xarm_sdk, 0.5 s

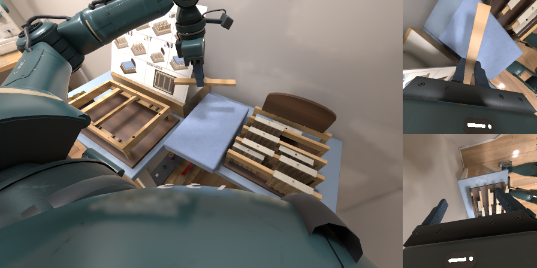R 548 -258 350, 0 0 -100, -100 0 0, 110. L 454 262 197, 7 -13 -99, -87 -49 0, 21. Base. Head 31 52. Camera 94 40 467, 53 32 -78, 52 -85 0
right.set_servo_cartesian([548.3, -257.5, 350.0, -179.9, -0.2, -89.8])
right.set_gripper_position(850)
left.set_servo_cartesian([453.5, 262.3, 196.6, 179.8, -8.7, -60.9])
left.set_gripper_position(161)
base.move(0.0, 0.0, 0.0)
head.move(31.4, 51.6)

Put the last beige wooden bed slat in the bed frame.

right.set_servo_cartesian([548.2, -257.8, 350.1, -179.9, -0.3, -89.8])
left.set_servo_cartesian([369.5, 346.0, 197.7, 180.2, -8.1, -30.4])
left.set_gripper_position(0)
base.move(0.0, 0.1, 0.0)
